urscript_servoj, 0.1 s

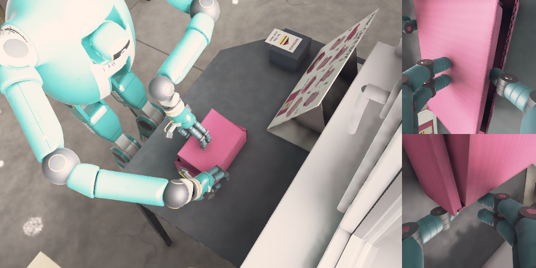R joints 68 47 -64 61 115 -53 -69, 600 -145 54, 14 63 -76, 15 75 65, 20, tips 0 -19 145, 12 17 147, -12 18 147. L joints 84 18 -74 90 49 -86 88, 480 -78 100, 39 -2 -92, -92 1 -39, 44, tips 0 32 146, 12 -29 147, -12 -30 147. Torso joints 467. Base. Camera 916 -529 1185, -35 38 -86, 84 53 -11
servoj([1.1921, 0.8131, -1.1182, 1.0562, 2.0081, -0.9274, -1.2099]) # right
rq_move(215) # right
set_thumb([0.000, -0.019, 0.145]) # right
set_index([0.012, 0.017, 0.147]) # right
set_middle([-0.012, 0.018, 0.147]) # right
servoj([1.4645, 0.3131, -1.2925, 1.5711, 0.8544, -1.5095, 1.5387]) # left
rq_move(166) # left
set_thumb([0.000, 0.032, 0.146]) # left
set_index([0.012, -0.029, 0.147]) # left
set_middle([-0.012, -0.030, 0.147]) # left
set_torso([0.467])
set_base([0.000, 0.000, 0.0000])

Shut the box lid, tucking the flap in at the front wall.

servoj([1.1936, 0.8140, -1.1180, 1.0566, 2.0076, -0.9278, -1.2088]) # right
rq_move(216) # right
set_index([0.012, 0.018, 0.146]) # right
servoj([1.4641, 0.3096, -1.2904, 1.5606, 0.8659, -1.5093, 1.5316]) # left
rq_move(196) # left
set_thumb([0.000, 0.026, 0.145]) # left
set_index([0.012, -0.023, 0.146]) # left
set_middle([-0.012, -0.023, 0.146]) # left
